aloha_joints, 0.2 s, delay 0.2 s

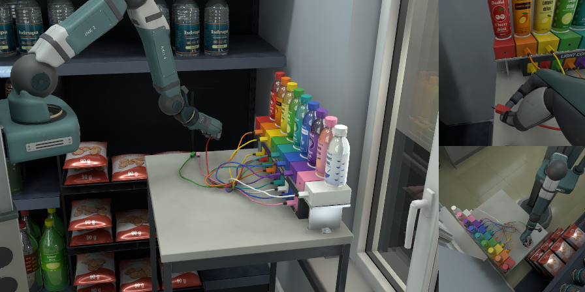R joints -6 48 118 -34 65, 622 93 78, 36 58 -73, 74 -65 -16, 1, tips 15 35 124, 16 58 125, 7 43 68. Torso joints 733. Base. Camera -174 -1384 752, 45 80 -39, 87 -48 1
[-0.098, 0.843, 2.065, -0.599, 1.135, 0.01, 0.015, 0.035, 0.124, 0.016, 0.058, 0.125, 0.007, 0.043, 0.068, 0.733, 0.000, 0.000, 0.000]

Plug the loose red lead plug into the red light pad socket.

[-0.102, 0.704, 2.115, -0.440, 1.447, 0.01, 0.016, 0.044, 0.122, 0.017, 0.049, 0.122, 0.007, 0.043, 0.064, 0.732, 0.000, 0.000, 0.000]
